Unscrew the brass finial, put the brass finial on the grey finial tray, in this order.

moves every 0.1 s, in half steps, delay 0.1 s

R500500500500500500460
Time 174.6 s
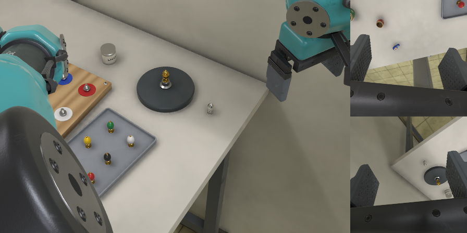C550 R550652394500600500413500450094 L442666365500600500587500550094

R492504507500512500460
R480512520500530500460
R465522534500548500460
R451530546500562500460
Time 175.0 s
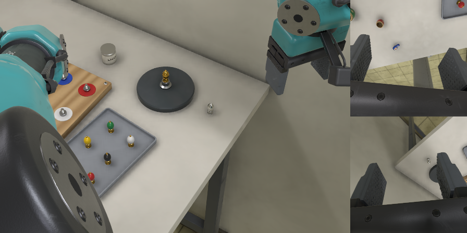C550 R547654397500600500407500464066 L442666365500600500587500550094

R442534554500570500468
R438538559500572500500
R435540564502574501500
R435540564502572501500
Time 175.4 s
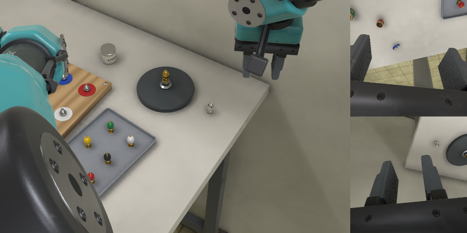C550 R534661409501600499401501517030 L442666365500600500587500550094

R433540563500572500500
R433540563500574500500
R433540563502574501500
R435540564502572501500
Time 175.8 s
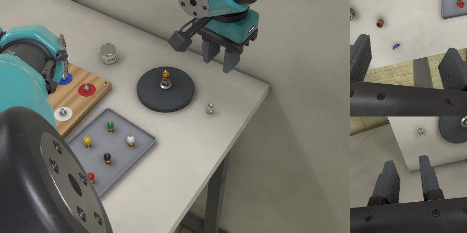C550 R520670423500600499425501566030 L442666365500600500587500550094

R435542564502572501500
R436544562502572501500
R440550557500572500500
R444556551500572500500
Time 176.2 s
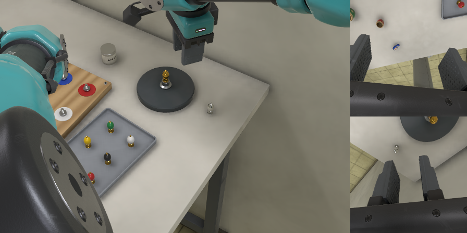C550 R506679437500600499471501596030 L442666365500600500587500550094

R454556541503572500500
R467552530503572500500
R479544522502566501500
R488532513502554501500
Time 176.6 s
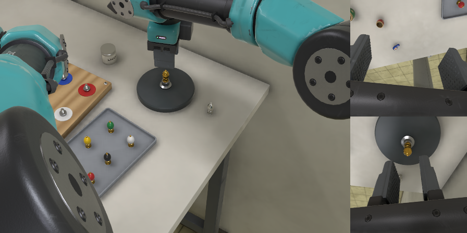C550 R497691445500600500525500597030 L442666365500600500587500550094

R492518507500534500500
R498506503500514500500
hold
R500498500
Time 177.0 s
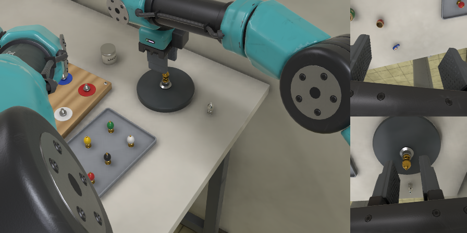C550 R496695446500600500545500589030 L442666365500600500587500550094

hold
R500500500
R501504498
R506518492
R509532484
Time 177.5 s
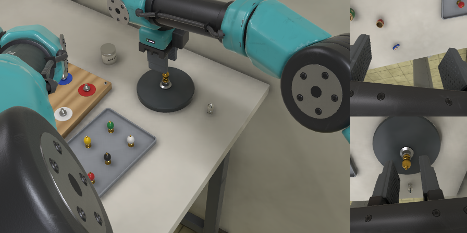C550 R496695446500600500545500590030 L442666365500600500587500550094

R507534488
R502524497
R500514500
hold
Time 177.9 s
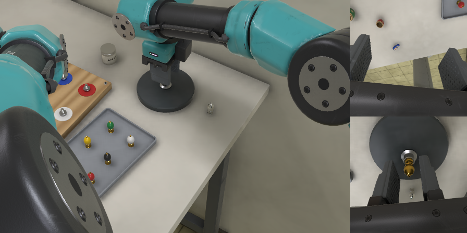C550 R497701444500600500545500590030 L442666365500600500587500550094

hold
R500498500500500500470
hold
hold
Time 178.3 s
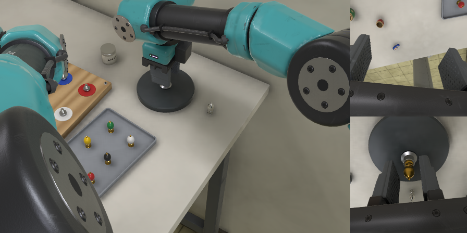C550 R497702444500600500545500590028 L442666365500600500587500550094

hold
hold
hold
hold
R498500499500486500500
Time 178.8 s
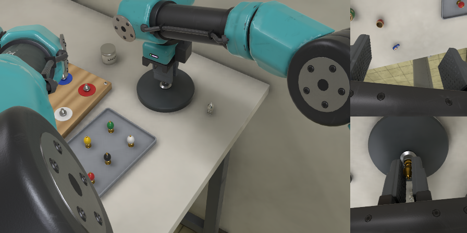C550 R497702444500600500545500590012 L442666365500600500587500550094

R498500499500462500500
R498500499500434500500
R498500499500410500500
R500500500500398500500
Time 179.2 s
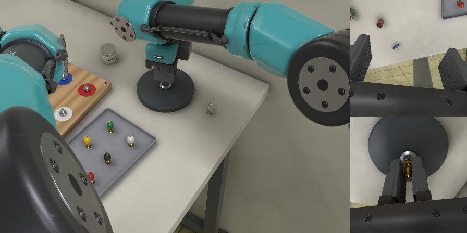C550 R497702444500600500518500598012 L442666365500600500587500550094

R500500500500392500500
R500500500500394500500
R498500499500394500500
R498500499500392500500
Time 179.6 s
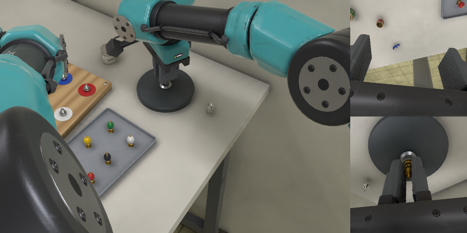C550 R497702444500600500444500583012 L442666365500600500587500550094

R498500499500394500500
R500500500500394500500
R500500500501394498500
R500498500501394498500
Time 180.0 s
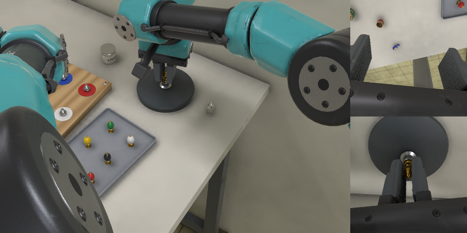C550 R497702444500600500401500516012 L442666365500600500587500550094

R498498499500394500500
R498498499500396500500
R500498500500392500500
R500498500500394500500
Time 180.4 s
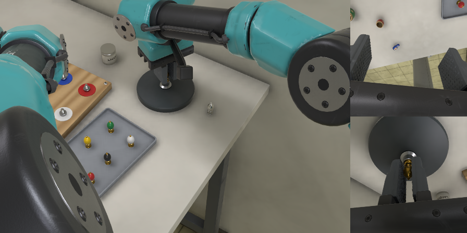C550 R497702444500600500420500441012 L442666365500600500587500550094

R500498500501394498500
R498498499501394498500
R498498499500394500500
R500498500500394500500
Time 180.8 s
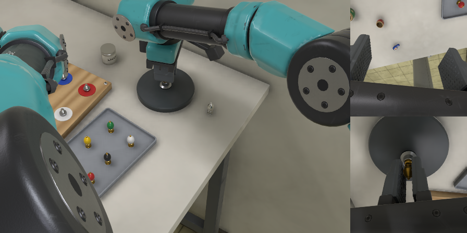C550 R497702444500600500487500401012 L442666365500600500587500550094

R500498500500392500500
R500498500500394500500
R498498499500394500500
R498498499502392501500
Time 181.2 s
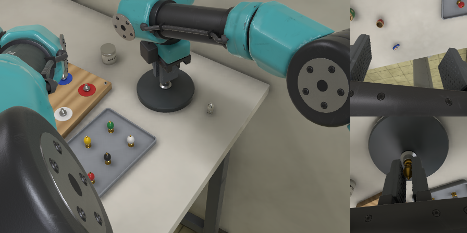C550 R497702444500600500562500422012 L442666365500600500587500550094

R500498500502394501500
R500498500500396500500
R500498500501394498500
R498496499501394498500
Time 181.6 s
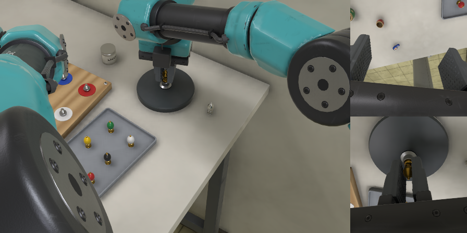C550 R497701444500600500600500491012 L442666365500600500587500550094

R498496499500394500500
R498496499500422500500
R500496500500466500500
hold
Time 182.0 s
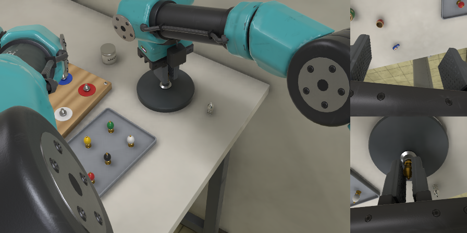C550 R497701444500600500581499559012 L442666365500600500587500550094

hold
R500500500500500500500
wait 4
R500498500499544502510
R500498500499586502508
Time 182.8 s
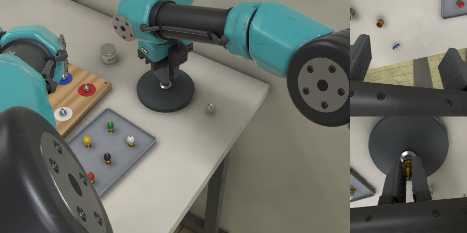C550 R497701444500600500580500559013 L442666365500600500587500550094

R500498500500602500500
R498500499500602500500
R500500500500604500500
R500502500500606500500
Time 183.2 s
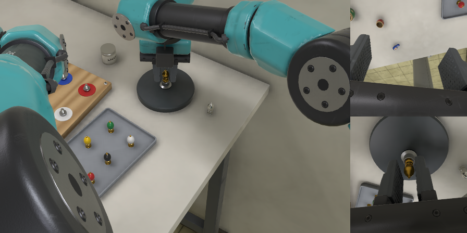C550 R497701444500600500599500487020 L442666365500600500587500550094

R500502500500606500500
R500500500500604500500
R500500500499604502500
R500500500499604502500
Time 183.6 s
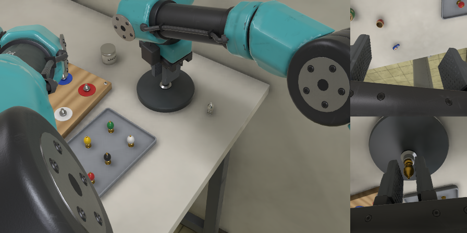C550 R497701444500600500560500420020 L442666365500600500587500550094

R500500500500604500500
R500500500500604500500
R500500500500606500500
R500500500500606500500
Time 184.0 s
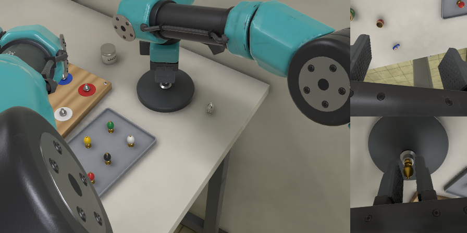C550 R497701444500600500485500401020 L442666365500600500587500550094

R500502500499604502500
R500502500499606502500
R500500500500604500500
R500500500500606500500
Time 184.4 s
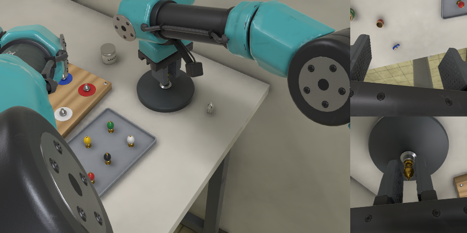C550 R497702444500600500419500442020 L442666365500600500587500550094

R500500500499604502500
R500500500499604502500
R500500500500604500500
R500500500500604500500
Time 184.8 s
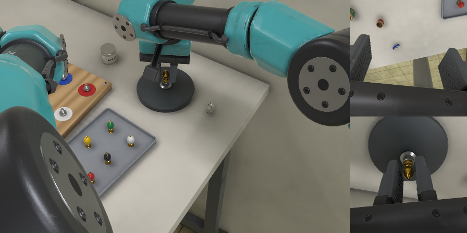C550 R497701444500600500401500517020 L442666365500600500587500550094

R500500500500604500500
R500500500499606502500
R500502500499606502500
R500500500500604500500
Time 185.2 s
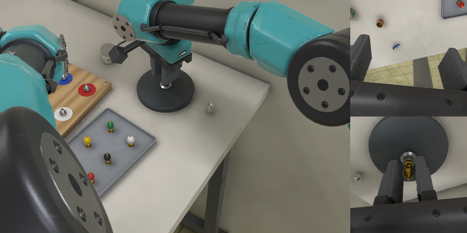C550 R497702444500600500443500582020 L442666365500600500587500550094

R500500500500604500500
R500500500500604500500
R500502500500604500500
R500500500500582500500
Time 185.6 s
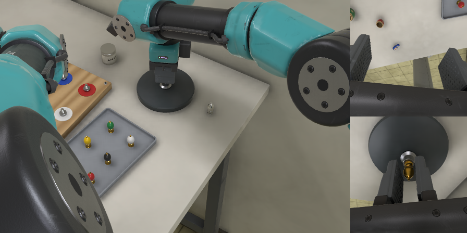C550 R497702444500600500519500598020 L442666365500600500587500550094

R500500500500538500500
hold
R500500500500500500500
hold
R500500500500476500486
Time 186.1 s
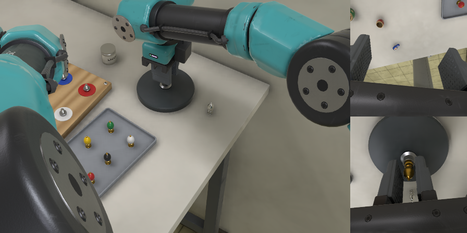C550 R497702444500600500545500589020 L442666365500600500587500550094

R500500500500434500500
R500500500500404500500
R500500500500396500500
R500500500500396500500
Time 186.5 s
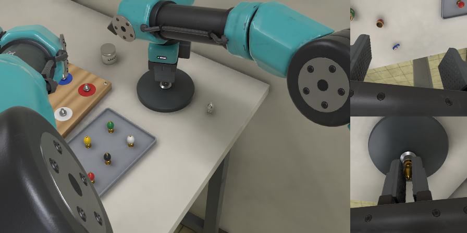C550 R497702444500600500504500600012 L442666365500600500587500550094

R500500500500394500500
R500500500500394500500
R500498500500394500500
R500498500501396498500
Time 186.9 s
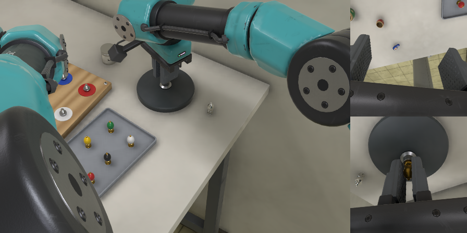C550 R497702444500600500431500572012 L442666365500600500587500550094

R500498500501396498500
R500498500500396500500
R500498500500396500500
R500498500500396500500
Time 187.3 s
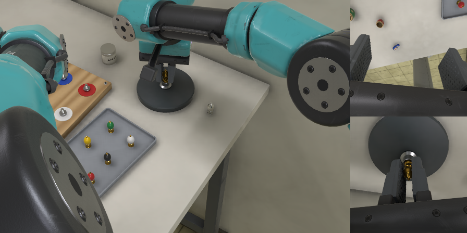C550 R497702444500600500400500502012 L442666365500600500587500550094

R500498500500396500500
R500498500500396500500
R500498500501396498500
R500498500501394498500
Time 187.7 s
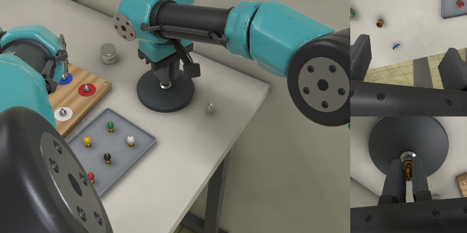C550 R497702444500600500428500430012 L442666365500600500587500550094

R498498499500394500500
R498498499500394500500
R500498500500396500500
R500498500500396500500
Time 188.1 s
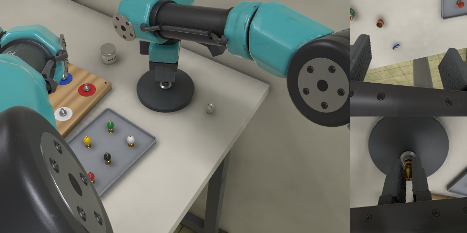C550 R497702444500600500500500400012 L442666365500600500587500550094

R500498500500394500500
R498498499500396500500
R498496499502394501500
R500496500502396501500
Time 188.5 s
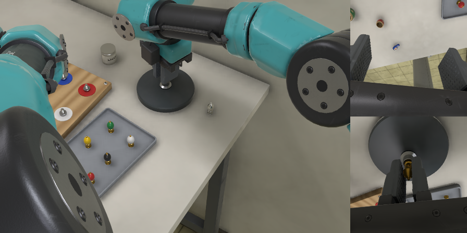C550 R497702444500600500572500430012 L442666365500600500587500550094

R500496500500396500500
R500496500500396500500
R498496499500394500500
R498496499501396498500
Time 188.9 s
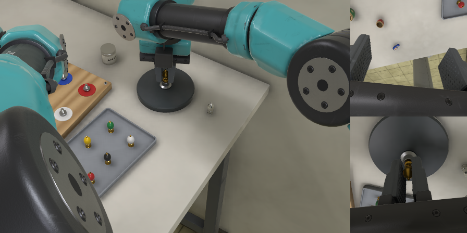C550 R497702444500600500600500502012 L442666365500600500587500550094

R500496500500404500500
R500496500500444500500
R500496500502482501500
hold
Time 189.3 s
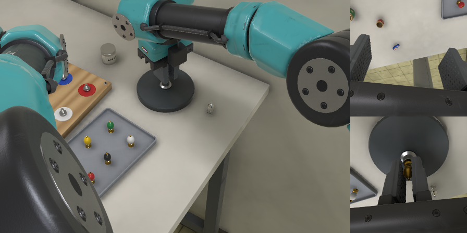C550 R497701444500600500579500561012 L442666365500600500587500550094

R498496499500500500500
hold
hold
R500500500
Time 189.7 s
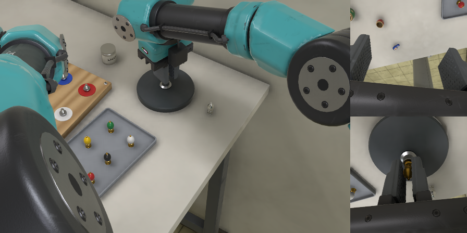C550 R497701444500600500578500562012 L442666365500600500587500550094

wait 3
R500498500500544500510
R500498500499588502508
R498498499499604502500
R500500500500606500500
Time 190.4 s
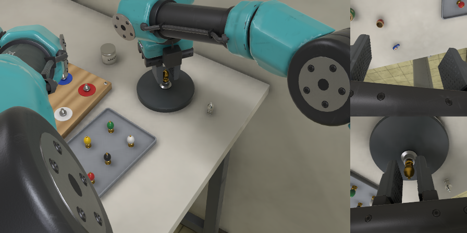C550 R497701444500600500597500525020 L442666365500600500587500550094

R500500500500604500500
R500502500500604500500
R500502500500604500500
R500500500499604502500
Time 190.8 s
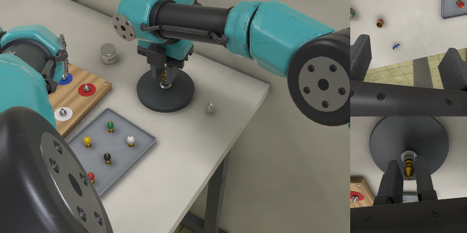C550 R497701444500600500585500448020 L442666365500600500587500550094

R500500500499606502500
R500500500500606500500
R500500500498604499500
R500500500499604502500
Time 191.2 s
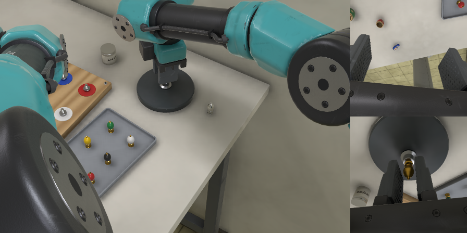C550 R497701444500600500522500403020 L442666365500600500587500550094

R500502500500604500500
R501500498500604500500
R500500500500604500500
R500500500499606502500
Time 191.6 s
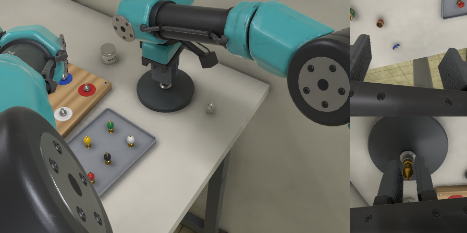C550 R497701444500600500447500415020 L442666365500600500587500550094

R500502500499606502500
R502500501500604500500
R500500500500606500500
R498500499500606500500
